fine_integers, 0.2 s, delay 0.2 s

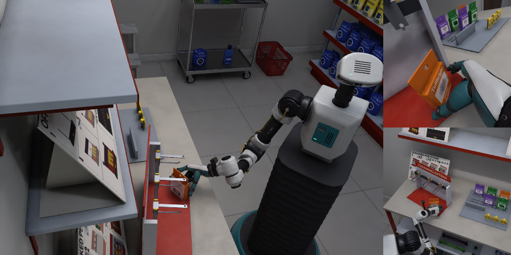R 477 -440 52, 77 -21 -60, -27 -96 0, 96, tips 15 -12 123, 24 106 124, 6 107 125, -10 40 66, -21 39 59. Base. Camera 1358 29 1226, -68 -35 -65, -53 84 10
47673,-44018,5230,26869,-3637,13386,9600,1520,-1237,12291,2403,10568,12391,633,10684,12527,-986,4034,6578,-2123,3920,5930,0,0,0

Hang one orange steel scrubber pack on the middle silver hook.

48719,-44209,4859,26865,-3641,13397,9581,1527,-1247,12288,2398,10591,12384,626,10609,12459,-999,4043,6540,-2068,3925,5889,2,1,-2
